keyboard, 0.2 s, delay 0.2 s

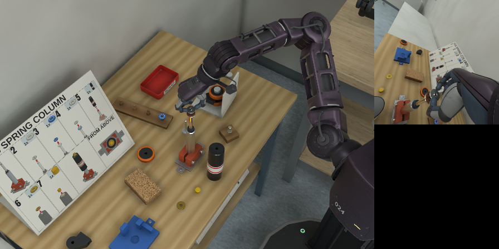R 10 1028 810, 0 100 0, -96 0 -30, 11, tips 15 22 91, 15 54 92, 5 37 56, -8 33 50, -18 33 45. Base. Camera 1283, 0 80 59, 100 0 0

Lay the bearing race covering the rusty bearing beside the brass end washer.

> a3 r7 s20 x11 ring 0 1 -1
